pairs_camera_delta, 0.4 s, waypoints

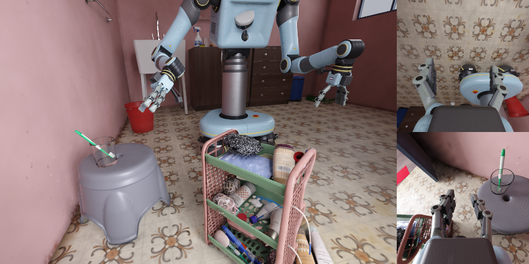R -182 -84 625, -37 78 -51, -74 9 66, 36. L 577 -119 813, -1 86 51, -98 10 -19, 104. Camera 599, -3 -94 -35

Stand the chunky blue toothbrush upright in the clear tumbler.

R: position x=+161 y=+2 z=-15 rotation rx=-1.4 ry=-2.8 rz=-24.2 | L: position x=+0 y=+0 z=+0
